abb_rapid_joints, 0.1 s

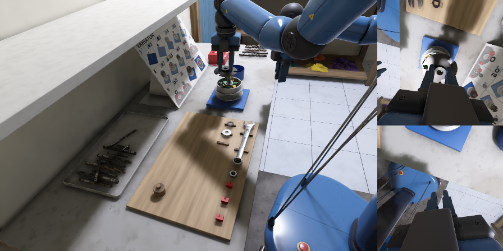R joints -10 -14 115 0 -101 -32, 346 -166 93, 0 0 -100, 68 -73 0, 16. L joints -31 27 75 0 -102 138, 521 -49 154, 0 1 -100, 96 29 0, 29. Torso joints 710. Base. Camera 164 693 544, 47 -62 -62, -84 -54 -9
T_ROB_R: MoveAbsJ [-10.5,-13.6,114.6,0.0,-100.8,-32.3], vmax, fine, tool0;
T_ROB_R: g_MoveTo 16.3;
T_ROB_L: MoveAbsJ [-31.0,27.1,74.8,-0.3,-102.3,138.0], vmax, fine, tool0;
T_ROB_L: g_MoveTo 29.0;
Set_torso [709.6];
Set_base [0.0,0.0,0.0];

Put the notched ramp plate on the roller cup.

T_ROB_R: MoveAbsJ [-10.3,-14.1,114.7,-0.1,-100.5,-32.6], vmax, fine, tool0;
T_ROB_L: MoveAbsJ [-32.9,28.1,70.9,0.3,-99.3,140.4], vmax, fine, tool0;
T_ROB_L: g_MoveTo 22.1;
Set_base [-0.1,0.0,0.0];
